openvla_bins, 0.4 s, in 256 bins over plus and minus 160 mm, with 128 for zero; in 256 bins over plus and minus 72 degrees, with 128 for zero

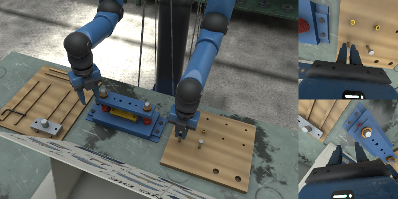R -211 -7 938, -1 69 73, 85 -38 37, 41. L 113 121 946, -2 65 76, 94 28 -22, 14. Base. Camera 842, 1 -66 -75

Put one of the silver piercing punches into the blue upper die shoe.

84 144 133 126 148 149 111 128 128 128 128 128 128 0 128 128 128
